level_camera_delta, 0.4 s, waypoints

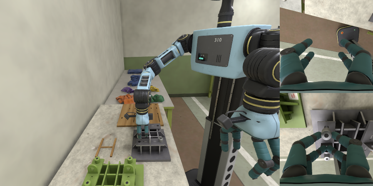R 2 465 619, 1 100 1, 2 -1 100, 18, tips 18 -17 131, 19 18 131, -19 7 127, -19 -7 127. L 246 272 262, 0 100 0, -20 0 98, 63, tips 19 39 131, 19 -40 131, -19 -40 131, -19 40 131. Base. Camera 583, -1 35 94, 100 3 0

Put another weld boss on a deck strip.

R499511501499500501485t500509497i500485494m500498499r500502499 L500500500500500500499t500500500i500500500m500500500r500500500 B500500500
